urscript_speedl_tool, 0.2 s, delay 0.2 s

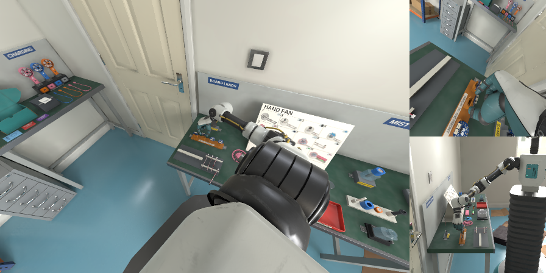R -8 670 543, -3 99 -14, -93 3 37, 17, tips 15 24 124, 15 69 125, 7 44 70, -10 41 62, -21 39 56. Base. Head -48 52. Camera 1540, 0 79 61, 100 0 0

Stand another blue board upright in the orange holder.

speedl(in_tool([-0.006, 0.003, 0.004, -0.09, 0.52, 0.03]), a=5)
rq_move(250)
set_thumb([0.000, 0.000, 0.000])
set_index([0.000, 0.000, 0.000])
set_middle([0.000, 0.000, 0.000])
set_ring([0.000, 0.000, 0.000])
set_little([0.000, 0.000, 0.000])
set_base([0.000, 0.000, 0.00])
set_head([0.00, 0.00])
